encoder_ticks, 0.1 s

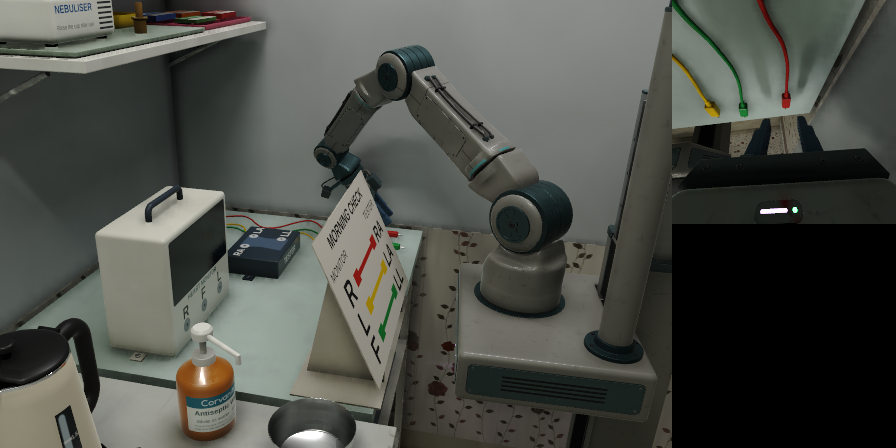R joints 36 50 -8 86 -26 73 150, 354 -408 60, -64 -10 -76, 5 -100 8, 38. Torso joints 453. Base. Camera 217 1084 645, 16 -91 -38, -98 -19 2
2461,2622,1958,3031,1755,2875,3759,38,453,0,0,2048

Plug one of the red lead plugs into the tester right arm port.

2465,2638,1955,3027,1758,2864,3763,38,453,0,0,2048
